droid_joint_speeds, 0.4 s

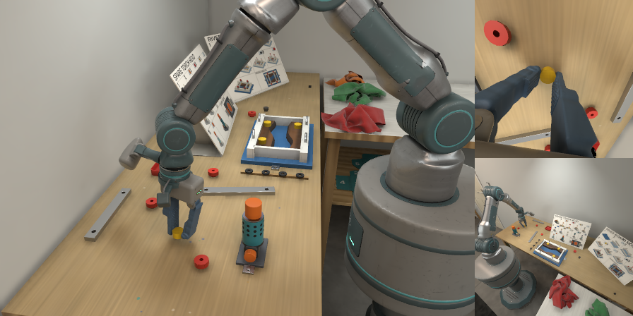R joints -16 40 101 -5 34 131, 588 151 35, 8 -3 -100, 94 -34 9, 24. Torso joints 165. Base. Camera 355 831 598, 12 -87 -48, -99 -13 0

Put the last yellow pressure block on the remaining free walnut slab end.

[0.39, -0.32, 0.59, 0.20, -0.32, -1.46, 1.00, 0.000, 0.000, 0.000, 0.000]
